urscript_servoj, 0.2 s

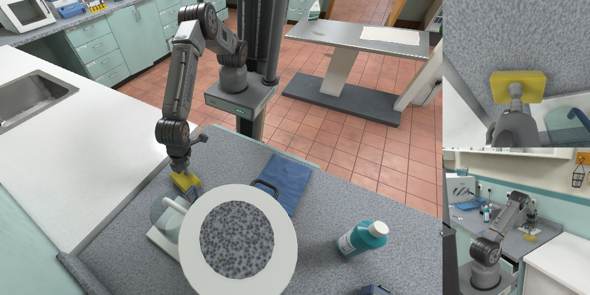R joints -7 46 11 78 -10 56 21, 613 145 939, 0 0 -100, 0 100 0, 40. Torso joints 508. Base. Camera 846 481 1505, -52 -40 -76, -54 84 -7
servoj([-0.1301, 0.8062, 0.1972, 1.3675, -0.1709, 0.9846, 0.3628])
rq_move(0)
set_torso([0.508])
set_base([0.000, 0.000, 0.0000])

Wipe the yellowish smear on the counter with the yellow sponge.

servoj([-0.1225, 0.8291, 0.1970, 1.2973, -0.1689, 1.0320, 0.3438])
set_base([0.000, 0.000, -0.0001])
